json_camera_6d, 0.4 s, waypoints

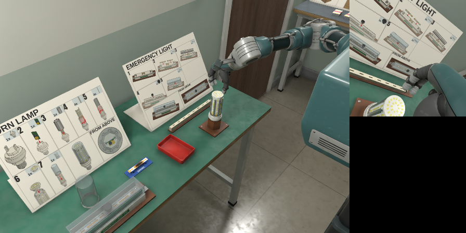R 171 -117 1140, 1 76 65, -52 -55 65, 49, tips 15 15 124, 24 78 125, 7 79 125, -10 40 66, -22 40 59. Base. Camera 874, 0 -76 -66
{"arm": {"position": [0.171, -0.117, 1.140], "rotation": [-0.857, 0.345, -0.383, -0.515, -0.554, 0.654], "gripper": 0.049, "thumb": [0.015, 0.015, 0.124], "index": [0.024, 0.078, 0.125], "middle": [0.007, 0.079, 0.125], "ring": [-0.010, 0.040, 0.066], "little": [-0.022, 0.040, 0.059]}, "base": [0.000, 0.000, 0.000]}

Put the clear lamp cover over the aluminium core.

{"arm": {"position": [0.169, -0.116, 1.140], "rotation": [-0.857, 0.345, -0.383, -0.516, -0.554, 0.653], "gripper": 0.049, "thumb": [0.015, 0.015, 0.124], "index": [0.024, 0.078, 0.125], "middle": [0.007, 0.079, 0.125], "ring": [-0.010, 0.040, 0.065], "little": [-0.021, 0.039, 0.060]}, "base": [0.004, 0.046, 0.121]}
